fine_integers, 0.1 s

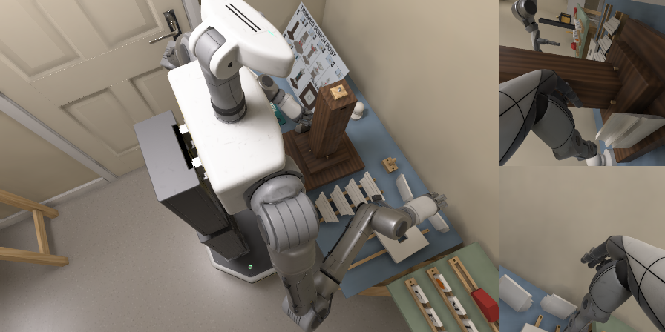R 542 -298 902, 37 0 -93, 93 1 37, 104, tips 9 -10 133, 25 112 135, 7 113 135, -11 113 131. L 395 212 804, 70 -9 -71, -7 98 -19, 42, tips 12 -11 134, 16 -91 136, 7 -47 80, -11 -44 71. Base. Camera -9 -349 1997, 8 36 -93, 92 -39 -8
54234,-29834,90209,20051,20196,3944,10370,875,-1003,13305,2488,11233,13489,651,11276,13531,-1138,11321,13131,39549,21168,80387,-1741,23606,-1984,4191,1208,-1118,13442,1601,-9121,13571,687,-4735,8000,-1078,-4373,7087,0,0,0

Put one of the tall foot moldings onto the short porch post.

54205,-29842,90217,20055,20199,3948,10370,877,-993,13308,2491,11222,13493,654,11266,13535,-1140,11305,13136,39716,21181,80430,-2818,24232,-2552,5642,1008,-17,13442,1602,-10174,13575,681,-4752,7998,-1081,-4391,7068,19,-5,1
